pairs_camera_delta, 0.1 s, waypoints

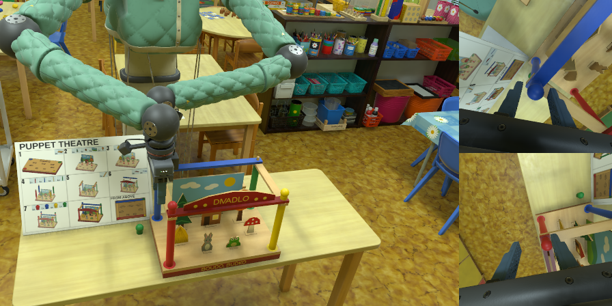R -183 103 1080, -11 84 53, -31 -53 79, 51. L -224 25 1308, -12 84 53, 68 46 -57, 43. Camera 1006, 11 -84 -53

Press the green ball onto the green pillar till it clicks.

R: position x=-28 y=-16 z=+53 rotation rx=-0.2 ry=-0.4 rz=-0.2 | L: position x=+6 y=-35 z=-18 rotation rx=-0.2 ry=+0.8 rz=+0.3
